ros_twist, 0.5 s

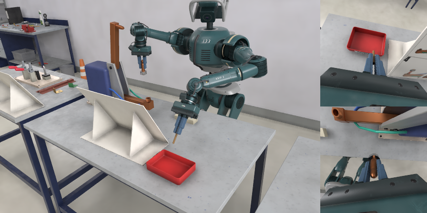R 426 -167 237, 0 0 -100, 51 -86 0, 19. L 645 393 123, 64 16 -75, 21 -98 -4, 7. Base. Camera 1266 1132 710, -53 -73 -44, -79 61 -6

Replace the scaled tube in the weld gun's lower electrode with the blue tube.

right_twist: {linear: {x: 0.000, y: 0.000, z: 0.000}, angular: {x: 0.00, y: 0.00, z: 0.00}}
right_gripper: {position: 0.001}
left_twist: {linear: {x: 0.117, y: 0.131, z: -0.045}, angular: {x: 0.01, y: -0.32, z: 0.17}}
left_gripper: {position: 0.000}
cmd_vel: {linear: {x: 0.000, y: 0.000}, angular: {z: 0.000}}
